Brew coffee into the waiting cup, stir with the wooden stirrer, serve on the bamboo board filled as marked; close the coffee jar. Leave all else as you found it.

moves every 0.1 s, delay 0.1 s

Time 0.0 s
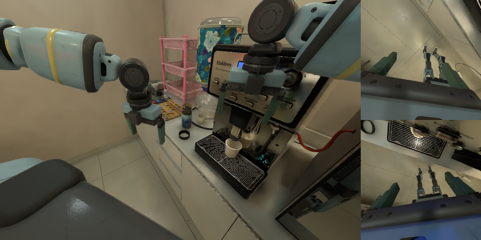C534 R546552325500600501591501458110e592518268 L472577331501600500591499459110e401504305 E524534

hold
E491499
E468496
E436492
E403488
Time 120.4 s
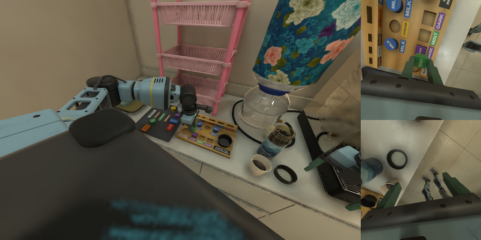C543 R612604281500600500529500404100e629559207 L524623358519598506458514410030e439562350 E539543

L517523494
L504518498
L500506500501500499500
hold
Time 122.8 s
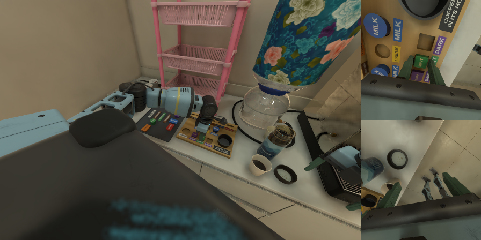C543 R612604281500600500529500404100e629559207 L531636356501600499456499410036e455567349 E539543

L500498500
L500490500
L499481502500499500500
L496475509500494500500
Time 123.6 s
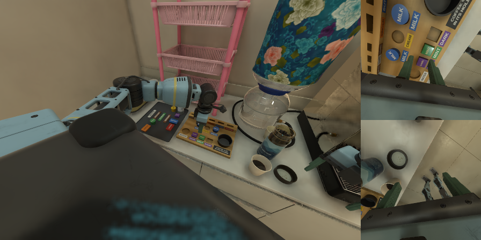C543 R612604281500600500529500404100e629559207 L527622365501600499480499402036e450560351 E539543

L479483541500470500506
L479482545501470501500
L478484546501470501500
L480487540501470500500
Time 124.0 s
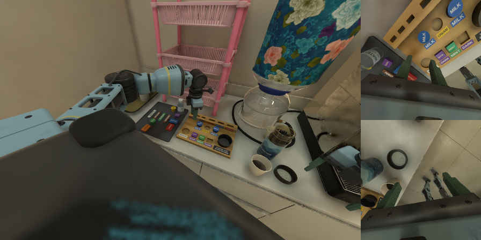C543 R612604281500600500529500404100e629559207 L516614387501600499532499405042e448557351 E539543

L482489535501470500500
L483490533500470501500
L484490534500470501500e512492500
L484491534501471501500e514491500
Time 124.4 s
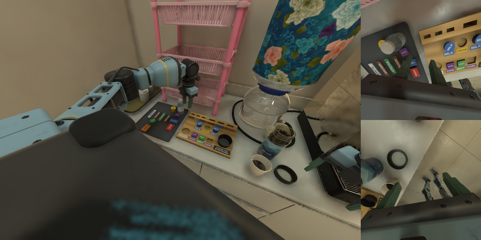C543 R612604281500600500529500404100e629559207 L509610400501600499567499426042e451555351 E539543

L484491534501472500500
L486493527501478500500
L491495518501486501500
L495498509501493501500
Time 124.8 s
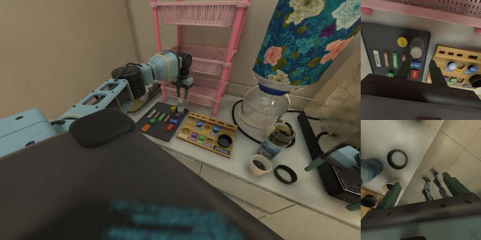C543 R612604281500600500529500404100e629559207 L502606414500600499590499457042e458553351 E539543

hold
L500500501
hold
hold
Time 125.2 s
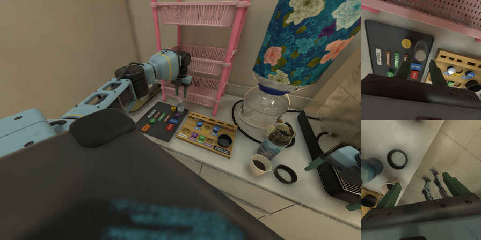C543 R612604281500600500529500404100e629559207 L502606415500600500591500459042e459552351 E539543

L501511500
L501521500
L500524500
L500519500
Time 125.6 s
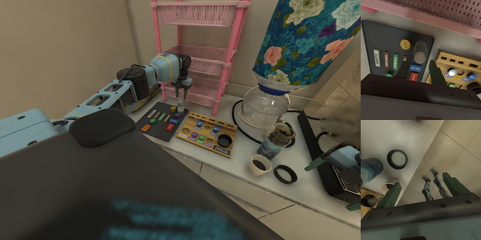C543 R612604281500600500529500404100e629559207 L502612415500600500591500459042e460556350 E539543

L500511500
hold
L500500500
L500500500500500500496
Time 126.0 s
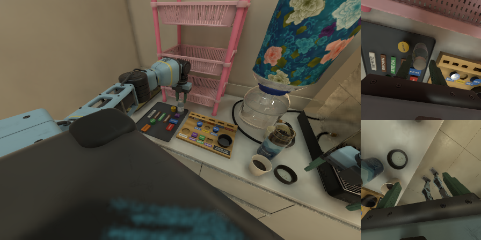C543 R612604281500600500529500404100e629559207 L502616415500600500591500459042e460557350 E539543

hold
L500500500500500500496
hold
L500500500500500500496
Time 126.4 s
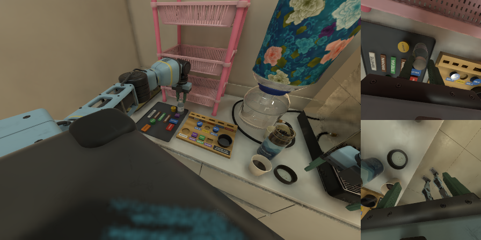C543 R612604281500600500529500404100e629559207 L502616415500600500591500459034e460557350 E539543

hold
L500500500500500500496
hold
L500498500
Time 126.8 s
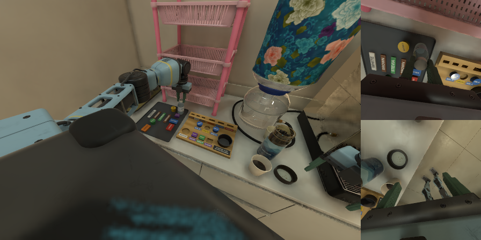C543 R612604281500600500529500404100e629559207 L502616415500600500591500459028e460557350 E539543

L500490500500500500496
L500481498
L502477488
L503479476
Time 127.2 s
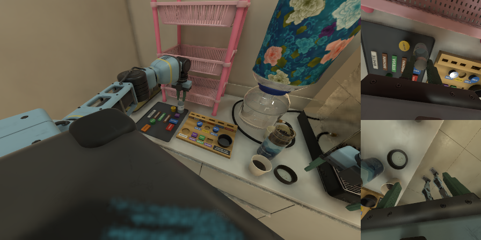C543 R612604281500600500529500404100e629559207 L502609412500600500591500459028e456555351 E539543

L505487465e466493501
L506496456499501499500e466497499
L507501450e469501498
L507503448e475502497
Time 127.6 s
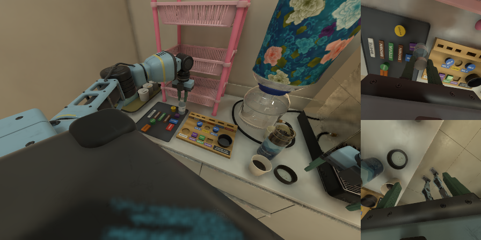C543 R612604281500600500529500404100e629559207 L505606397501600500591500458028e441553351 E539543

L507508448499501500500
L508508450
L506508458
L504506470499501499500
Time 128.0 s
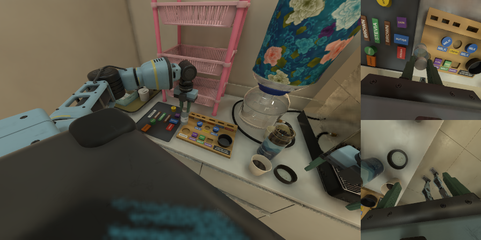C543 R612604281500600500529500404100e629559207 L508609373500600500590500457028e435555350 E539543

L503504483
hold
hold
L500499500
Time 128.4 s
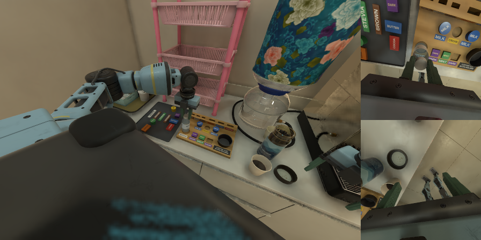C543 R612604281500600500529500404100e629559207 L508610369501600499590498456028e434556350 E539543

hold
L501499500
L502498500499500501500
L503499500
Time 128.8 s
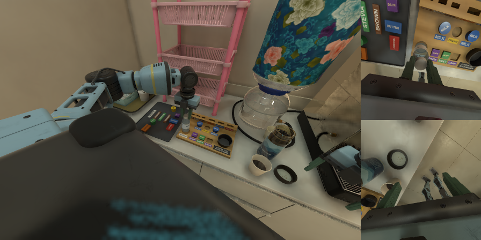C543 R612604281500600500529500404100e629559207 L509610369501600499590498456028e435556350 E539543

L502503500
L500508500
L500509500
L500508500
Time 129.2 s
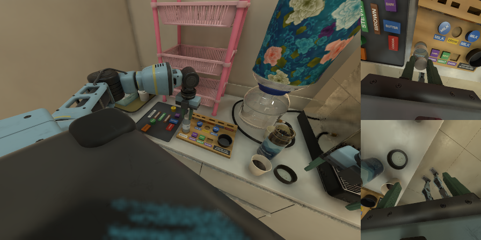C543 R612604281500600500529500404100e629559207 L509612369500600498590499456028e435557350 E539543

L500508500
L500506500
L500503499
hold
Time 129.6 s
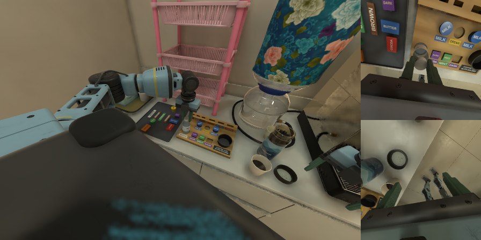C543 R612604281500600500529500404100e629559207 L509615369500600498590499456028e435558350 E539543

hold
hold
L500500500500500500510
L500499500500500500507
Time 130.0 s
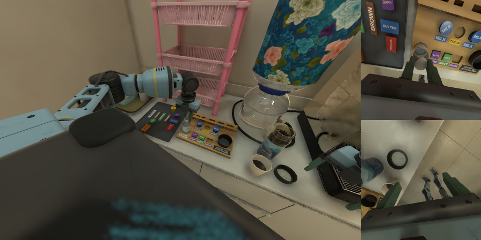C543 R612604281500600500529500404100e629559207 L509615369500600498590499456029e435558350 E539543

hold
hold
L500497500
L500488501
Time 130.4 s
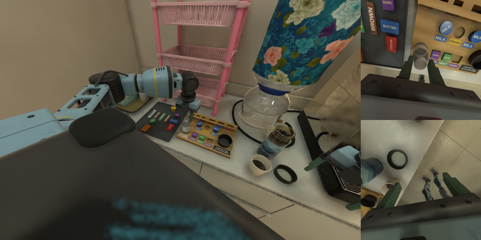C543 R612604281500600500529500404100e629559207 L509615369500600498590499456035e435558350 E539543

L499480505500499500500
L495478514500498500500e500488501
L490484525500497501500
L486497537500495501500
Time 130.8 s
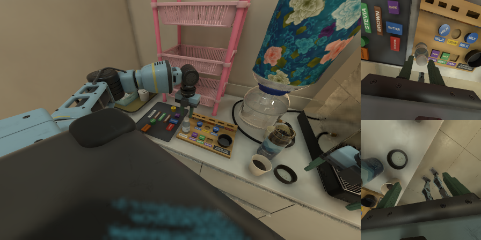C543 R612604281500600500529500404100e629559208 L507606375500600498591499459035e435554350 E539543

L485511544501494500507
L485523542501494500500
L486531538501495500500
L487535535501495501500
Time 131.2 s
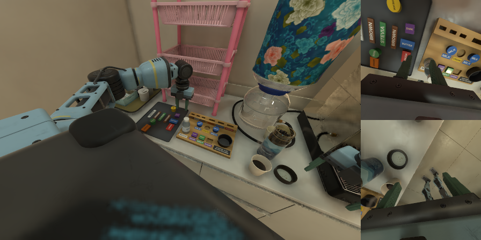C543 R612604281500600500529500404100e629559207 L500615393500600498594499467042e438557350 E539543

L489533530502496501500
L492526522502497500500
L495518514501498500500
L497508506
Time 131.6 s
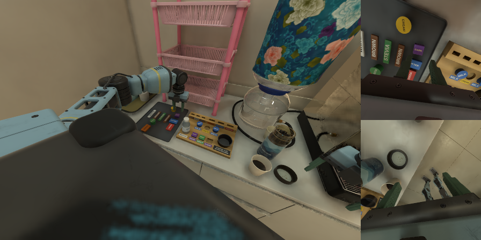C543 R612604281500600500529500404100e629559207 L497625403500600500596500472042e443562350 E539543

hold
L500500500
hold
L500504500
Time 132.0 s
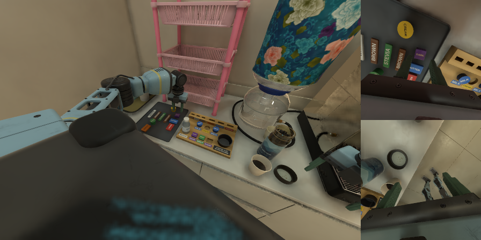C543 R612604281500600500529500404100e629559207 L497627404499600500596501472042e443562350 E539543

L499514500e501502500
L498522500500501499500
L499522501
L500517501
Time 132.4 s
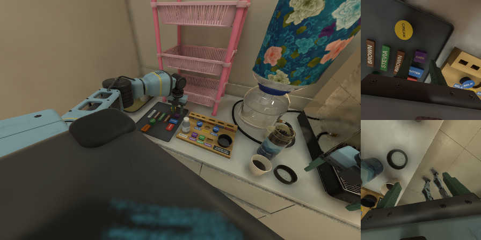C543 R612604281500600500529500404100e629559207 L496633404500600500596500471042e443565350 E539543

L500509500
L500503500500500500497
hold
L500500499500500500497
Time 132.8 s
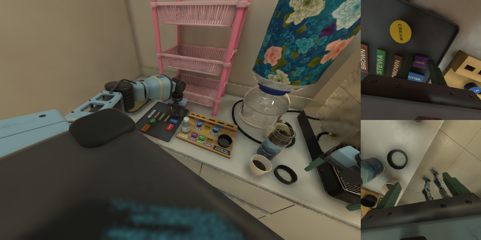C543 R612604281500600500529500404100e629559207 L496637404500600500596500471039e444566350 E539543

hold
L500500500500500500497
hold
L500500500500500500497
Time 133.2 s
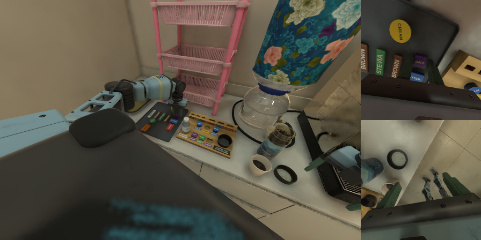C543 R612604281500600500529500404100e629559207 L496637404500600500596500471033e444566350 E539543

hold
L500500500500500500497
hold
L500496500
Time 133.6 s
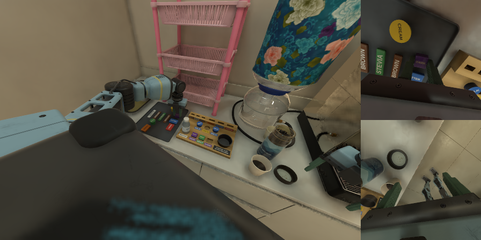C543 R612604281500600500529500404100e629559207 L496637404500600500596500471030e444566350 E539543

L500487500
L503478497
L509470490501500501500
L517467480503502501500
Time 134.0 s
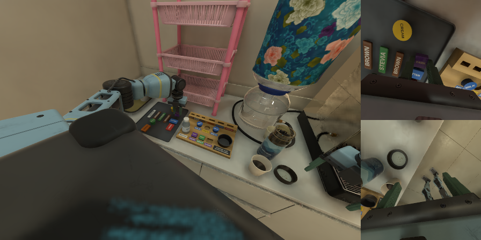C543 R612604281500600500529500404100e629559207 L497630403500600500596500471030e442562350 E539543

L527468470504503501500
L532472463504503502500e504486501
L535476460504503502500e511487502
L536482459504503501500e515491502
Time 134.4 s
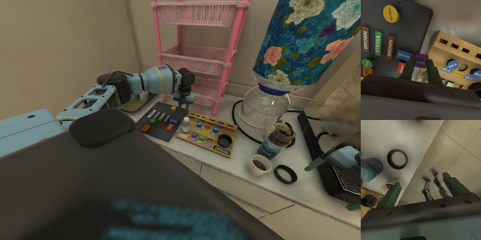C543 R612604281500600500529500404100e629559207 L509616389498600507594504467030e443557351 E539543

L536494458503504502500
L537503458504504502500
L537514458504504501500
L535523460504504501500
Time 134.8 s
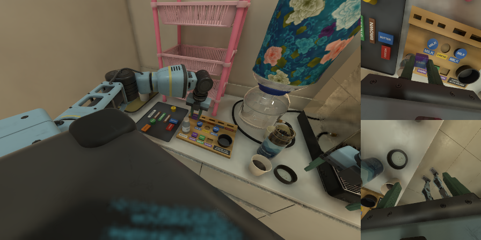C543 R612604281500600500529500404100e629559207 L527616368496599514592509462030e454558351 E539543

L532528462504504501500e533511496
L528528467503503501500
L521523475502502501500
L514516484502502500500
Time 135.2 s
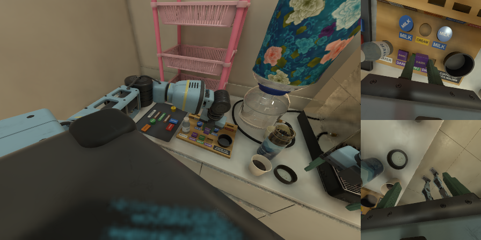C543 R612604281500600500529500404100e629559207 L538627354494598519590513459030e467563349 E539543

L506507493501501500500
hold
hold
L500500500
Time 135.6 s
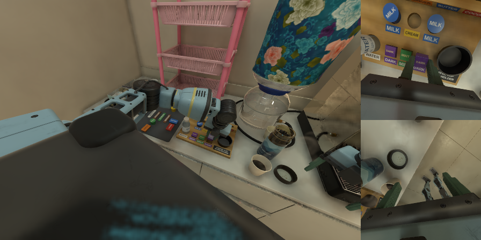C543 R612604281500600500529500404100e629559207 L541630351494598520590514458030e469564348 E539543

hold
L499501500
L498502499499501500500
L498506499
